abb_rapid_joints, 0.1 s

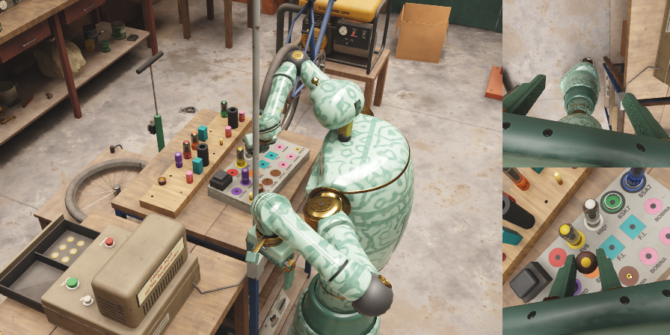R joints 119 37 -116 133 -145 116 103, 411 -223 158, 37 -40 -84, -74 -68 0, 29. L joints 84 126 -37 131 -118 153 -163, 152 452 334, 0 -1 -100, 90 -43 0, 110. Torso joints 345. Base. Camera -83 1302 1390, 24 -73 -64, -95 -31 0
T_ROB_R: MoveAbsJ [118.6,37.4,-116.2,133.3,-145.5,116.4,102.8], vmax, fine, tool0;
T_ROB_R: g_MoveTo 28.8;
T_ROB_L: MoveAbsJ [83.6,125.8,-36.9,130.9,-117.7,153.1,-162.9], vmax, fine, tool0;
T_ROB_L: g_MoveTo 110.0;
Set_torso [345.3];
Set_base [0.0,0.0,0.0];

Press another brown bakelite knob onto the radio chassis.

T_ROB_R: MoveAbsJ [114.7,28.6,-112.5,135.6,-143.4,125.5,116.3], vmax, fine, tool0;
T_ROB_R: g_MoveTo 0.0;
T_ROB_L: MoveAbsJ [83.7,125.7,-36.9,130.9,-117.7,153.1,-162.9], vmax, fine, tool0;
